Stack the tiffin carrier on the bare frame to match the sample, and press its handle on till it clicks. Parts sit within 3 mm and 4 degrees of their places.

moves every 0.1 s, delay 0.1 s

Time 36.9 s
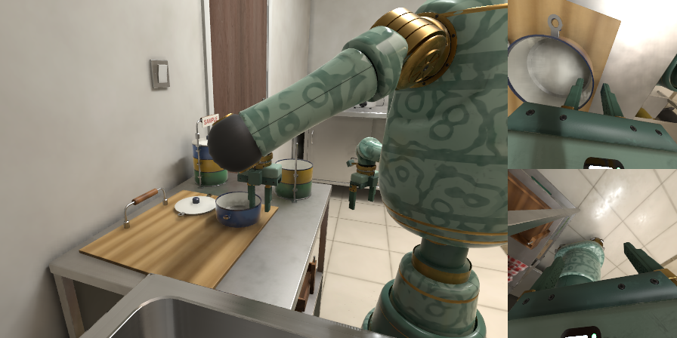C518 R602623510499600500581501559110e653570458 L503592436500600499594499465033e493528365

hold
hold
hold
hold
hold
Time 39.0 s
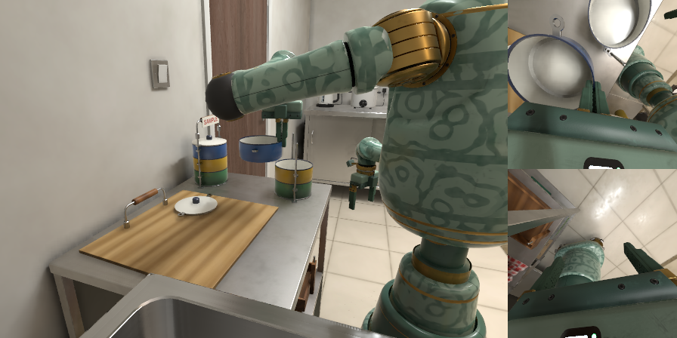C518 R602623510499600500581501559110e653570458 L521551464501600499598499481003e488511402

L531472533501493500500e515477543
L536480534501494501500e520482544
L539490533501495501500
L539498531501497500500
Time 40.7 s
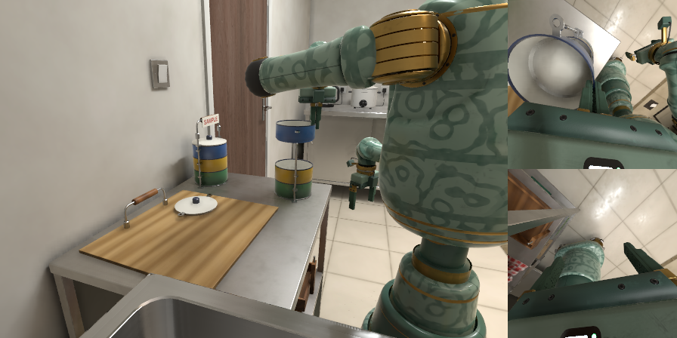C518 R602623510499600500581501559110e653570458 L549547492499600499600501497003e506504436

L500515499
L500511499
L500508500
L500507500
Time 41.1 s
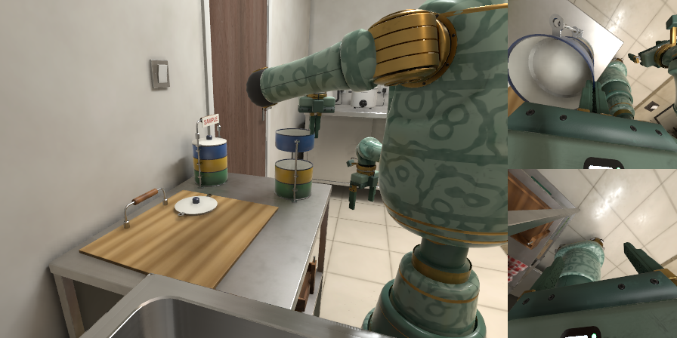C518 R602623510499600500581501559110e653570458 L549553492499600500600501497003e507510435

L501508499
L500511499
L500517500
L500522499
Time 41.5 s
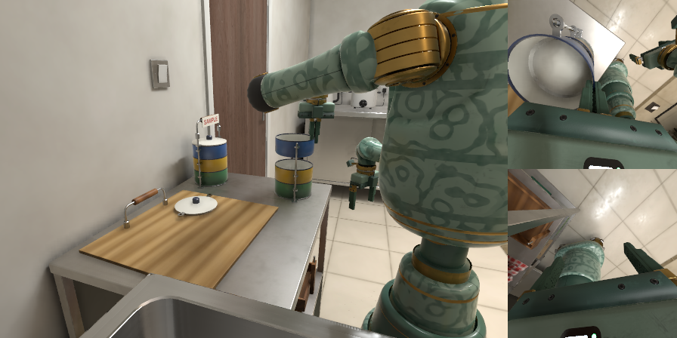C518 R602623510499600500581501559110e653570458 L549558492499600499600501497003e507513434

L500521499
L500516500
L501511500
L501508499e503510497
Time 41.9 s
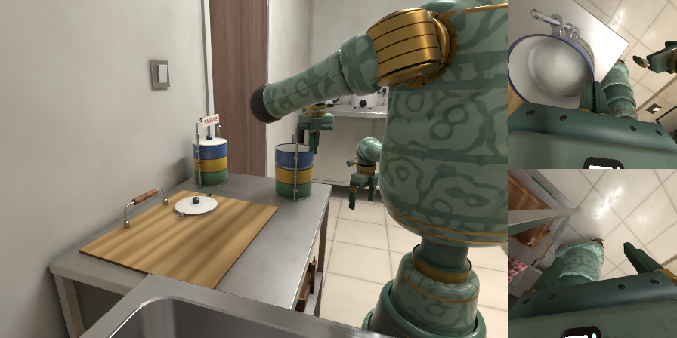C518 R602623510499600500581501559110e653570458 L549566492499600499600501497003e509519433

L500504499e502507498
hold
hold
L500501500500500500519
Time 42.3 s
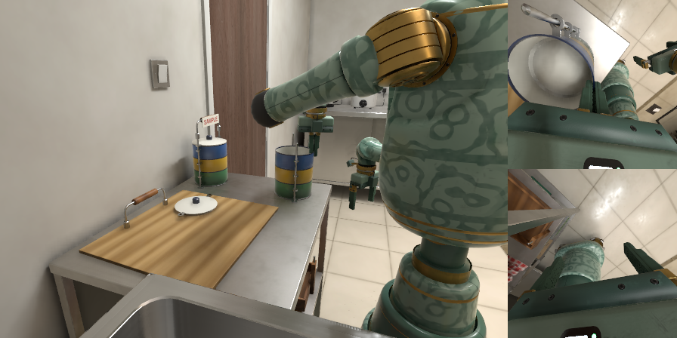C518 R602623510499600500581501559110e653570458 L549568492499600500600501497003e509522432

hold
hold
L500499499
hold
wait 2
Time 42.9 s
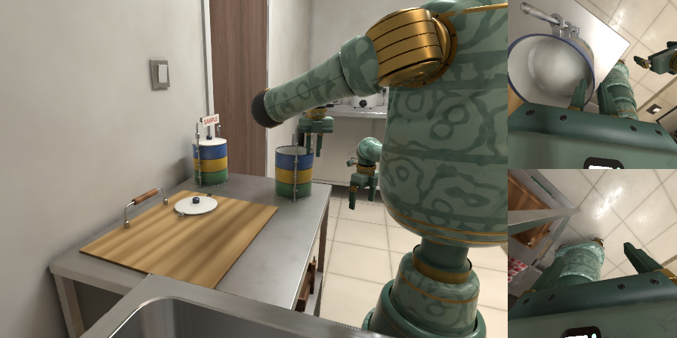C518 R602623510499600500581501559110e653570458 L549569492499600500600501497022e509522432

L500487500
L498474499
L488473494
L476477489501500500500
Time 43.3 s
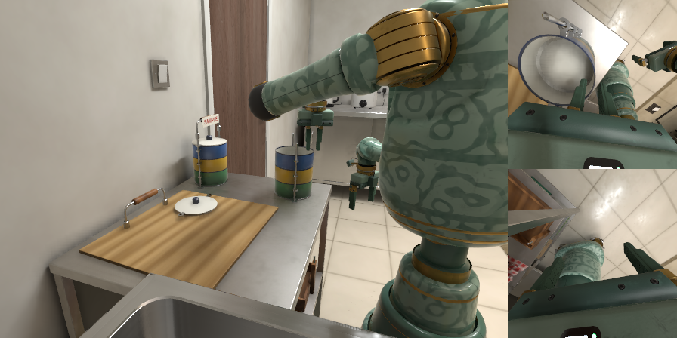C518 R602623510499600500581501559110e653570458 L548562491499600500600501497022e508518433

L463485484502500500500
L454493480503499500500e474503463
L451499479505499499500
L451503479505499500503
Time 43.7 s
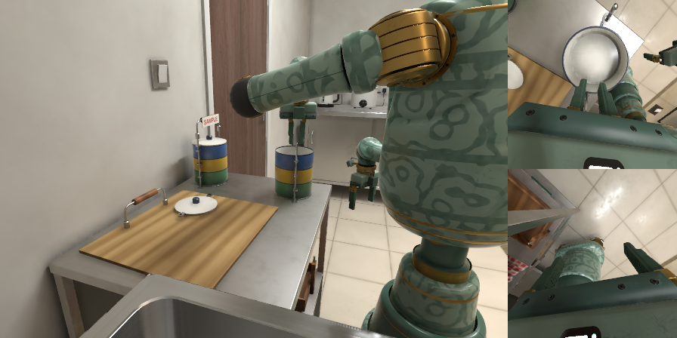C518 R602623510499600500581501559110e653570458 L530556484499600505600501498022e498515422

L451506480505499500500
L451508481506499500507
L451510481506499500500e493513457
L451511481507499501508
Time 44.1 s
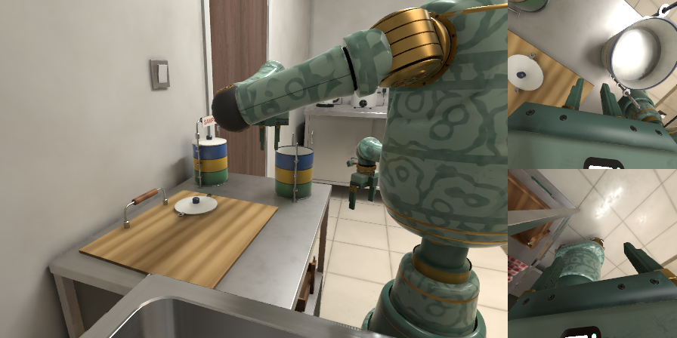C518 R602623510499600500581501559110e653570458 L508559475500599514600500500032e490519402

L451513481507499501500
L452515482506499500504
L454516482506499500500
L454517481507499500500
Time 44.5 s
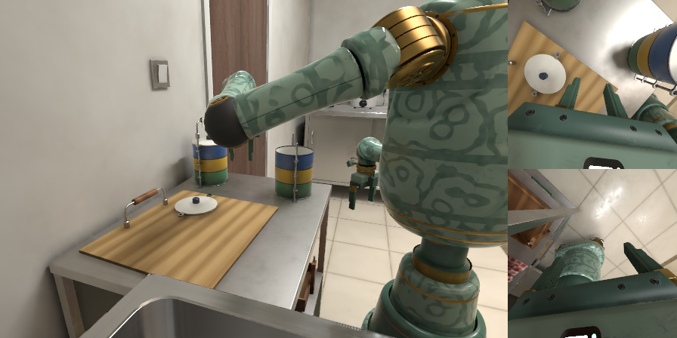C518 R602623510499600500581501559110e653570458 L487565467500597523600500501044e489523384

L454518481506499501500
L454520480505499501500
L457523482505499500500
L460525485504499500500
